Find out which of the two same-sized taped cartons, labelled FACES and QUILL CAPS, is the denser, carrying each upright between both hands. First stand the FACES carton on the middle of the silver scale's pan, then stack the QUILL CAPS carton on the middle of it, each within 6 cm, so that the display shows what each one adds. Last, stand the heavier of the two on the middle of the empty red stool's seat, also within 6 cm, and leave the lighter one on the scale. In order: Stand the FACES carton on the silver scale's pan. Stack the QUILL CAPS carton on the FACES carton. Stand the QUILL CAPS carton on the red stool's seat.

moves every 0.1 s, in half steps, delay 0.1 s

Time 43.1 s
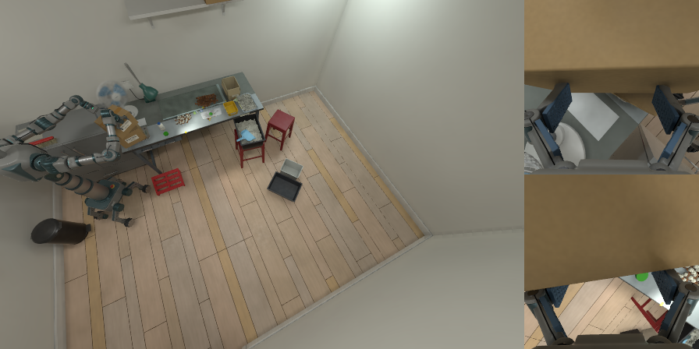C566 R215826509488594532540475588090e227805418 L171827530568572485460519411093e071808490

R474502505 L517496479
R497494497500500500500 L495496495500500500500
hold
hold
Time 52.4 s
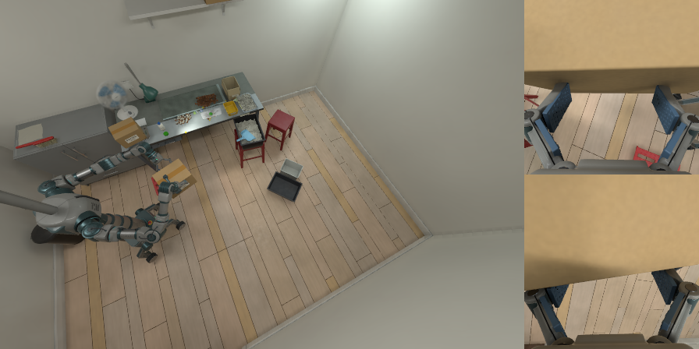C566 R379812357502594534573476564090e356800272 L347813394555572458426519436093e246799397

B536439484
B537438484
B537437484
B537437483
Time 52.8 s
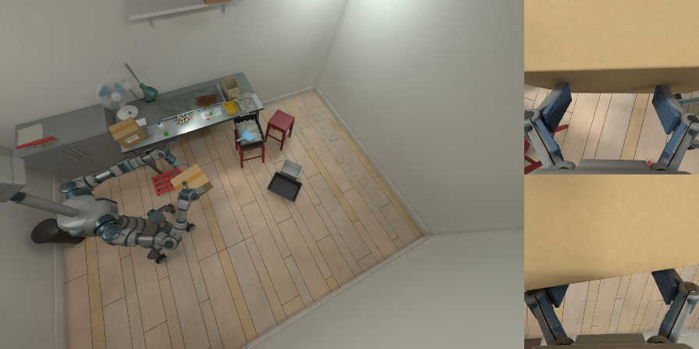C566 R412812346504594534576476560090e386800261 L382813384553572455423519439093e282799392

B538436483
B539435483
B539434483
B539434482
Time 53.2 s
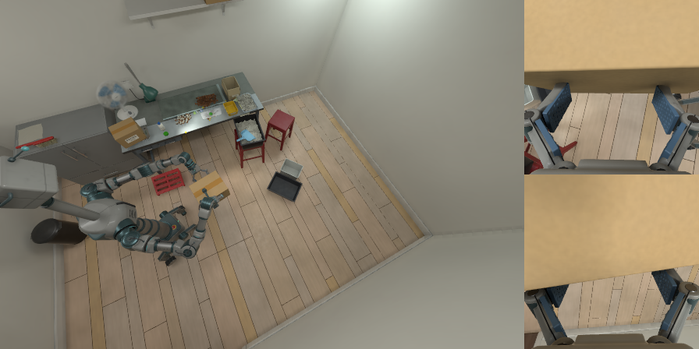C566 R446812332505594533579476556090e416800249 L418813372551572453420519443093e319799385

B539434482
B539434482
B539434483
B539434483
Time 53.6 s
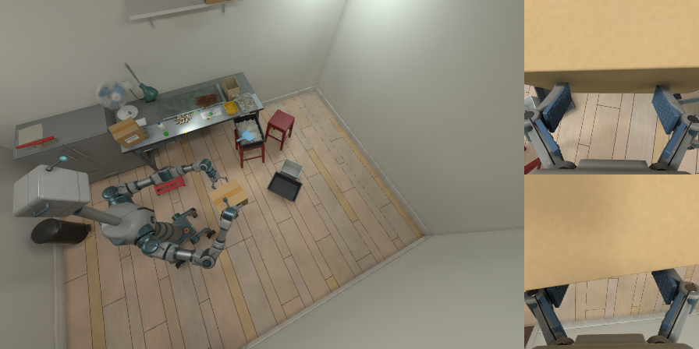C566 R481812315507594533582476552090e446800234 L455813357548572450417519448093e356799375

B538434483
B538435483
B538436483
B538437483
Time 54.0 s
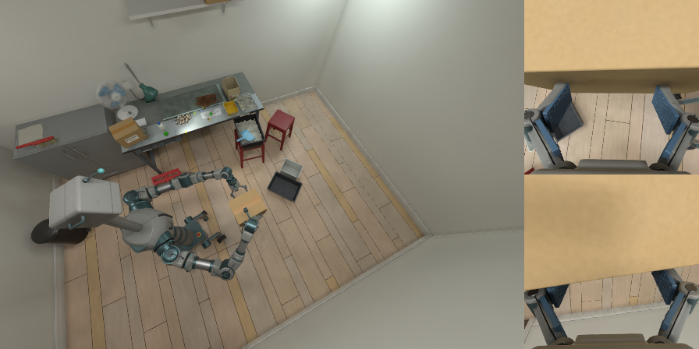C566 R514812297509594533585476547090e475800219 L490813340546572448414519452093e393799364

B537438483
B537438483
B536439484
B535441484
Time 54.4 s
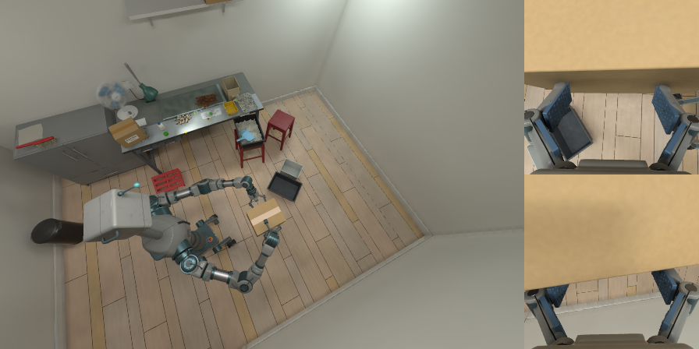C566 R545812279510594532587476543090e501800202 L523813323543572445412519457093e427799352

B534442485
B533443485
B532445485
B532447486
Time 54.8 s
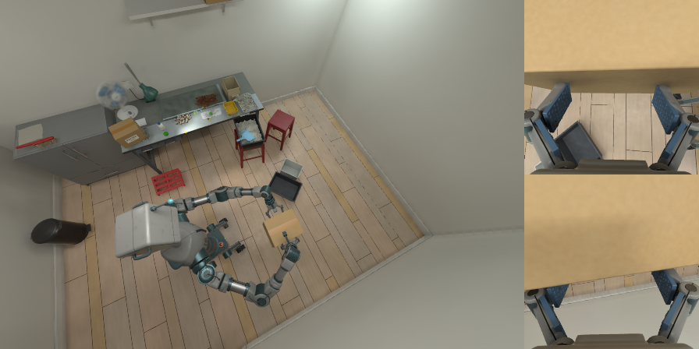C566 R572812260512594532589476539090e525800186 L553813305540572443410519461093e457799339

L497484472 B531449487
B529451487
B528453487
B527455488
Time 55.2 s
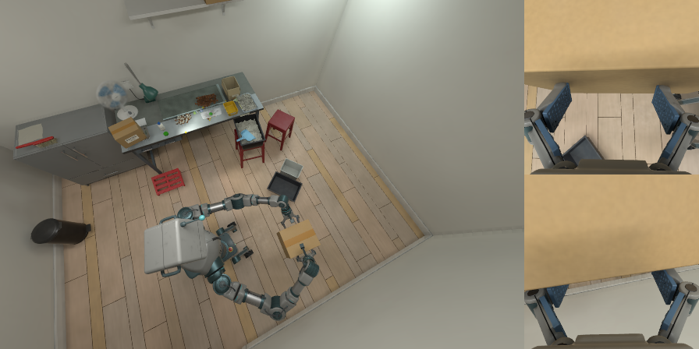C566 R596812243513594531590476535090e545800171 L578813288538572442409519464093e483799326

B526457489
B524460489
B523462490
B522464490
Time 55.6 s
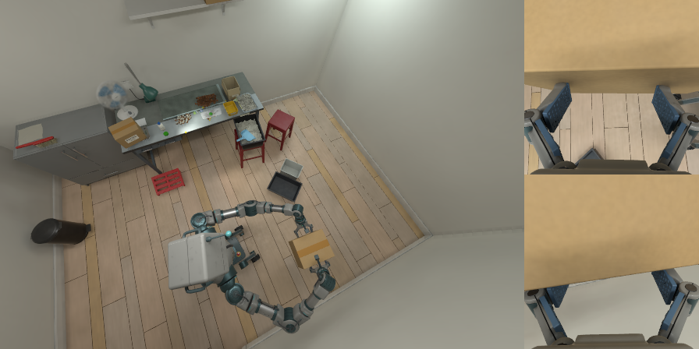C566 R615812228514594531592476532090e561800158 L599813274536572441407519468093e504800316

B520467491
B518470492
B516472493
B515475493
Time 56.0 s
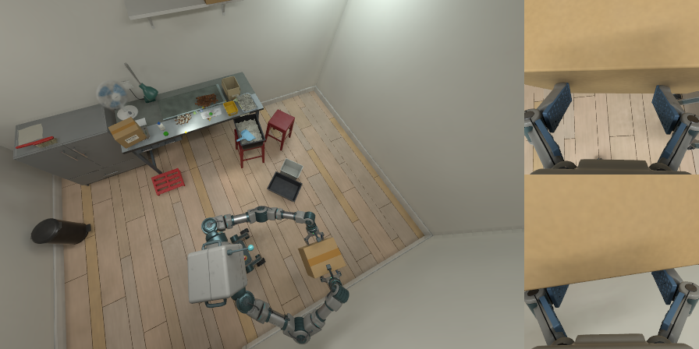C566 R629812215515594530592476530090e573800148 L614813262534572440407519470093e520800307

B514478494
B512481495
B510483496
B508486496
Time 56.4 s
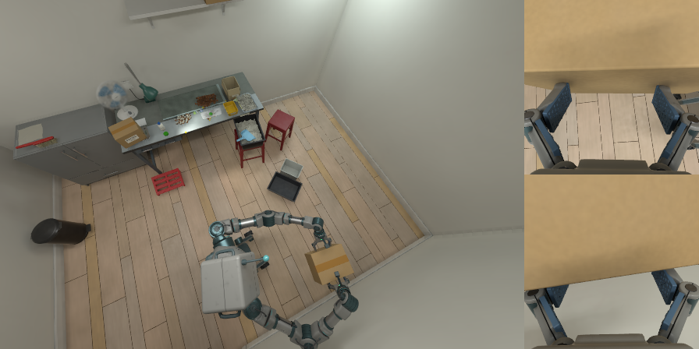C566 R638812207515594530593476528090e581800141 L624813254533572439406519472093e530800301

L493484473 B506489497
B505493498
B503496499
hold
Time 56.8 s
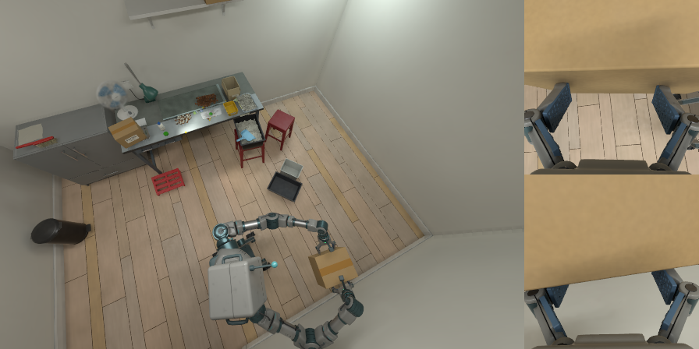C566 R642812203516594530593476527090e584800138 L629813250533572439406519472093e534800299

B502499501
B505498502
B507496503
B510494504
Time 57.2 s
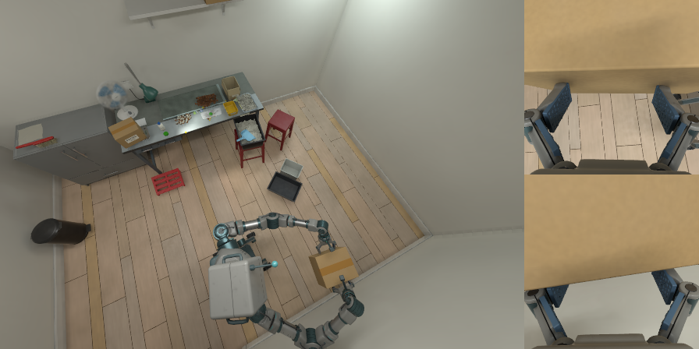C566 R643811205516594530593475528090e586800139 L629813252533572439406520472093e536800299

B514493505
B518492506
B521490508
B523489509
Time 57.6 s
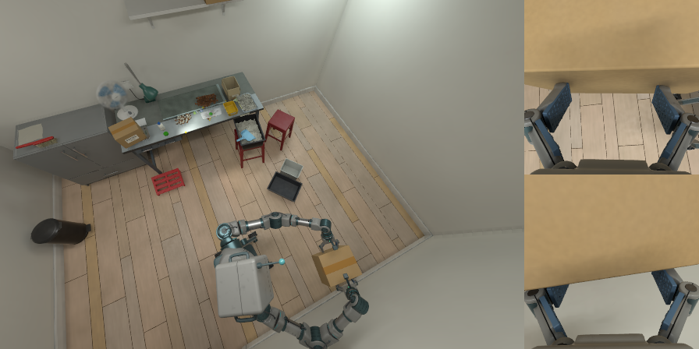C566 R651812207515594530592476529090e596800141 L637813254534572439406519470093e543799300

B526488510
B530486512
B533485513
B535484514
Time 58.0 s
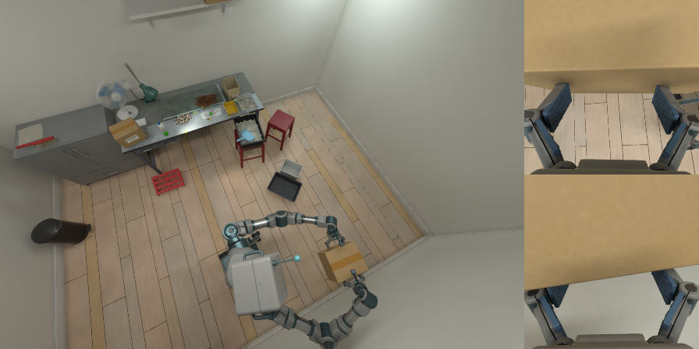C566 R665812214514594531591476532090e612800147 L649813260536572441408520467093e554799303

B538482514
B541481515
B543480517
B545479518
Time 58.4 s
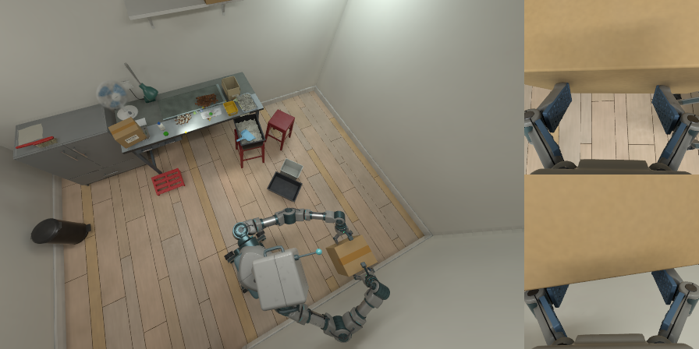C566 R684812224513594531590476537090e635800155 L666813270539572442409519463093e570799309

B548477519
B551476519
B553476520
B555475521
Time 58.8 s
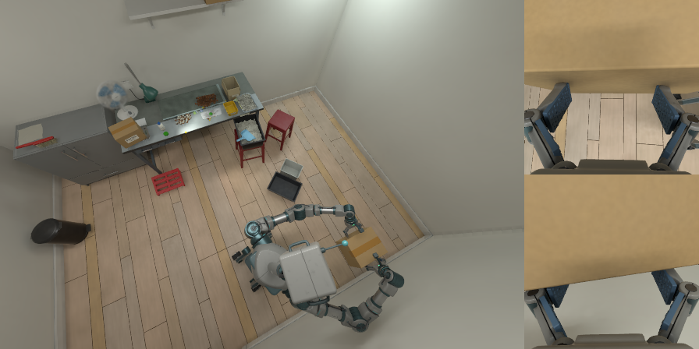C566 R707812238511594532588476542090e663800167 L686813282542572445411519458093e588799316

B557474522
B558473523
B560472523
B562472524
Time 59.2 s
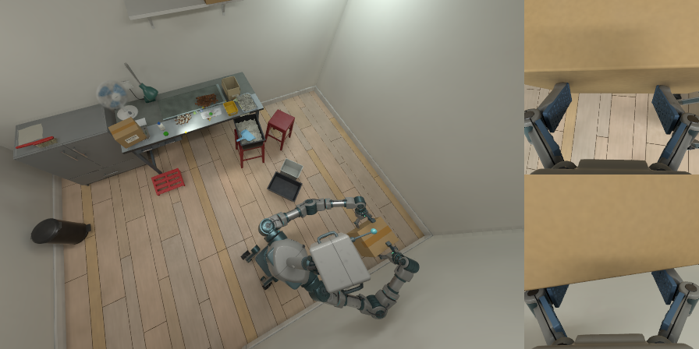C566 R733812257509594533585476547090e694800182 L709813299546572448414519452093e610799326

B563471524
B564470525
B566470526
B567470526
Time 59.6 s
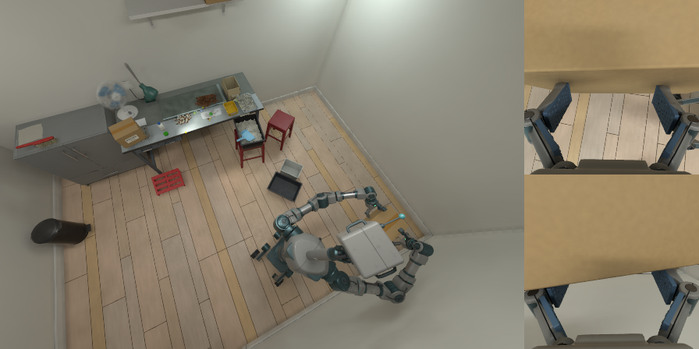C566 R760812278506594533581476554090e727800202 L733813319549572451418519446093e632799339

B568469526
B569469526
B569469526
B569469527
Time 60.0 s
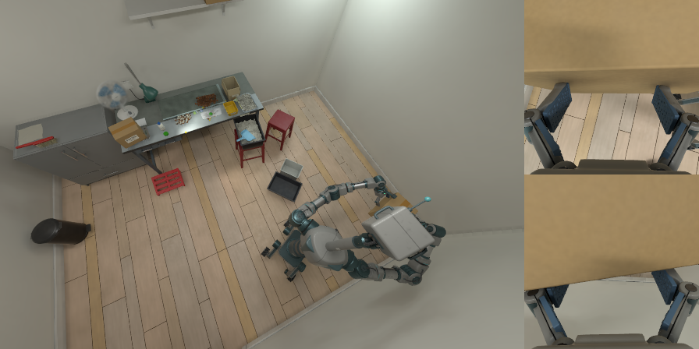C566 R787812304504594534576476560090e761800225 L757813343553572455423519440093e655799355

B569468527
B570468527
B570468527
B570468526
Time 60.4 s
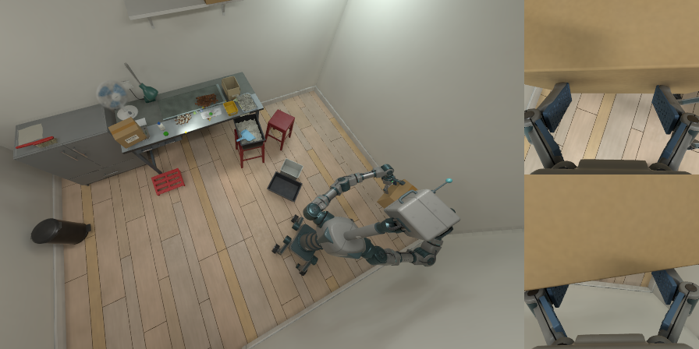C566 R813812333501594534571476566090e793800252 L780813369557572460428519433093e677800372

B569469526
B568469527
B568469526
B568469526
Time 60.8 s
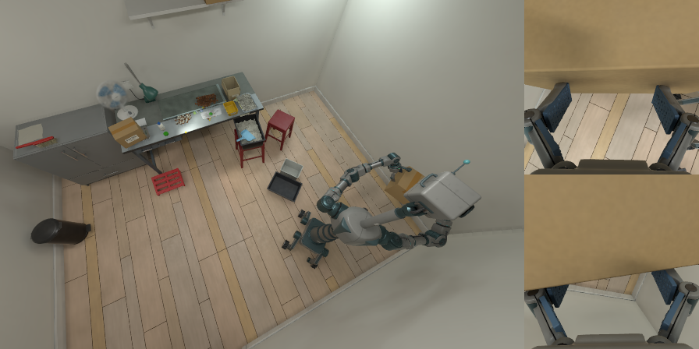C566 R836812363498594534566476572090e823800281 L800813396560572464434519428093e697800391

B566470526
B565470525
B564471524
B563472524
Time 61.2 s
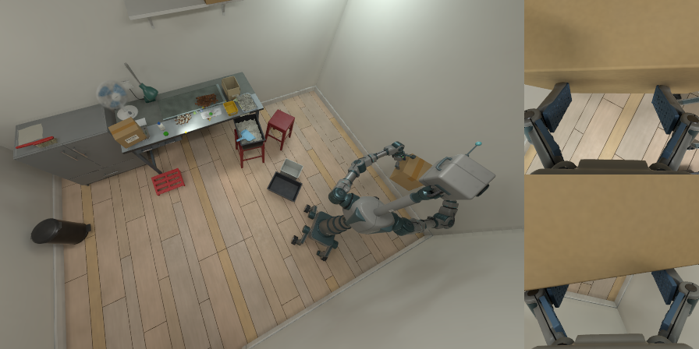C566 R856812394496594533560476576090e849800310 L817813424562572469439519423093e715800411

B561472524
B559473523
B557474522
B556474521
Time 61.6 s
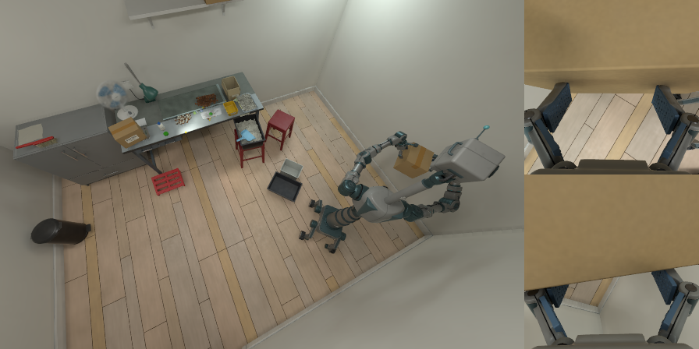C566 R872812423493594533554476580090e870800339 L831813450564572474445519419093e729800430

B554475521
B552476520
B549477519
B547478518
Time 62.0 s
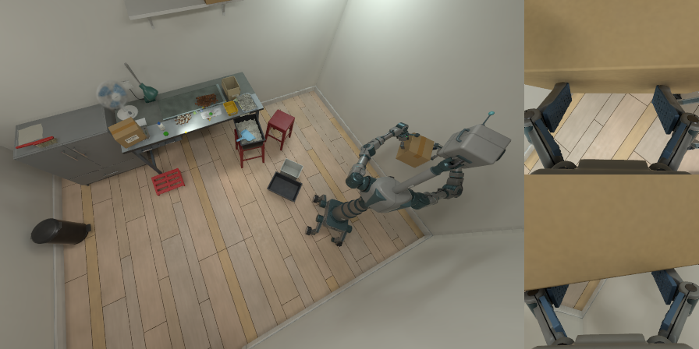C566 R884812450491594532549476584090e887800365 L842813475566572478450519416093e741800447

B544480517
B542481517
B539482516
B537483514
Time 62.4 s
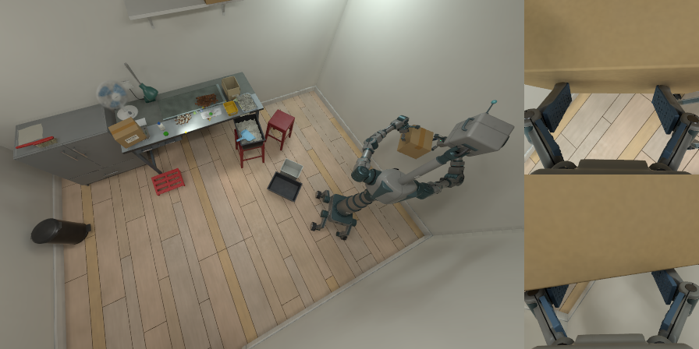C566 R892812472489594532545476586090e900800387 L849813495567572481455519413093e750800462

B534484513
B531485512
B528486511
B525488509
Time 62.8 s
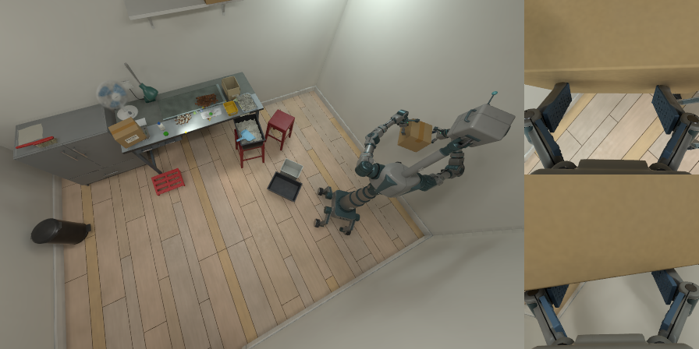C566 R898812489488594532541476588090e909800404 L854813511568572484458519411093e756800473

B522490508
B519491507
B515493506
B512494505
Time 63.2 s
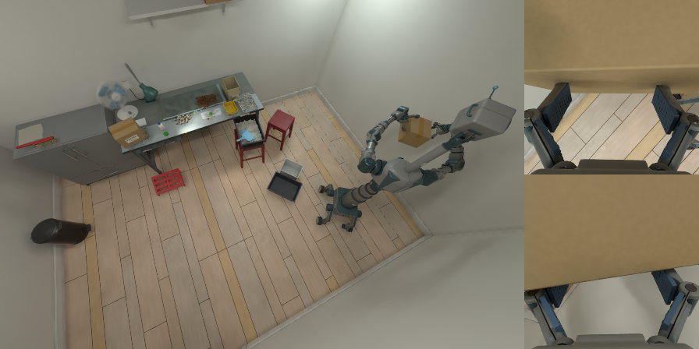C566 R902812500487594531539476589090e914800414 L857813520568572485460519410093e760800480

B509496504
B506497503
hold
hold
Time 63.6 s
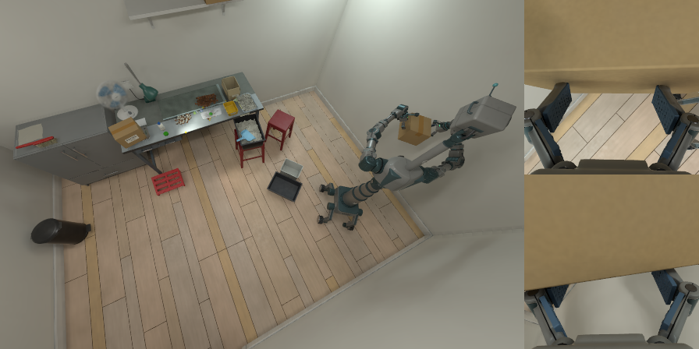C566 R903812505487594531538476589090e915800418 L858813524568572486461519410093e761800483

hold
hold
B503499502
B508499506
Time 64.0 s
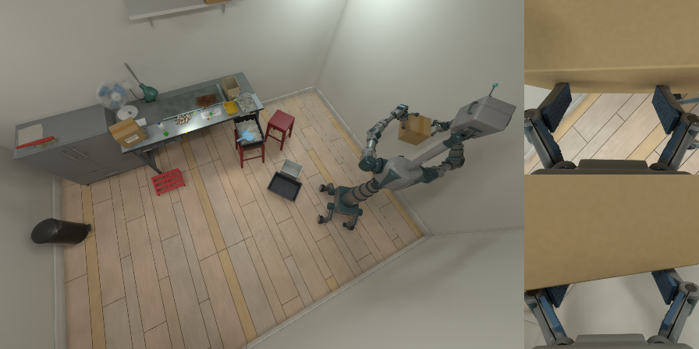C566 R903812505487594531538476589090e916800419 L858813524568572486461520410093e761800483

B513498509
B518498512
B523497516
B527497520
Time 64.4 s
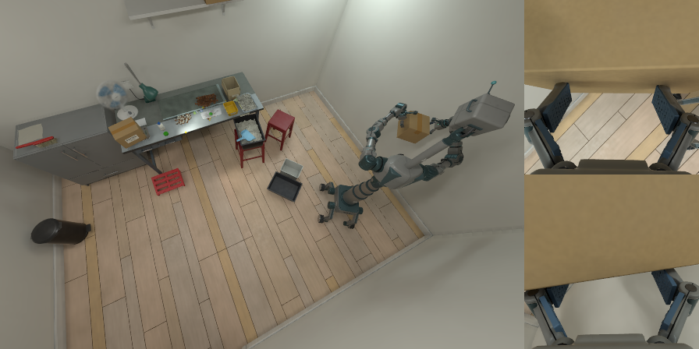C566 R901812515486594531535476590090e917800431 L856813533569572488464520409093e760799489

B532496523
B537496526
B541495529
B545495532
